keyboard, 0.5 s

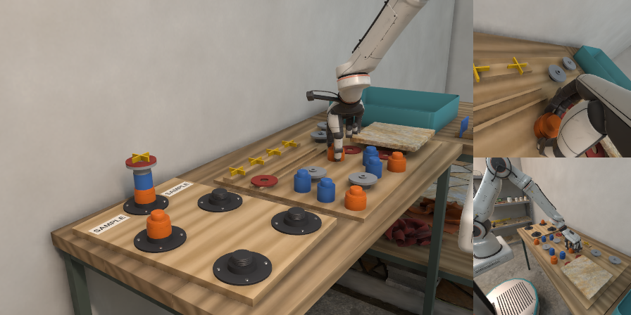R 294 494 1408, 0 100 0, 9 0 100, 48, tips 21 27 177, 34 97 179, 9 96 179, -14 57 94, -30 55 84. Base. Camera 1355, -1 34 94, 100 4 0

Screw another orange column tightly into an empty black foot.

> a1 r25 s1 x17 thumb 2 16 -3 index -1 -9 -2 middle -1 -5 -2 ring 0 0 -7 little 1 2 -6
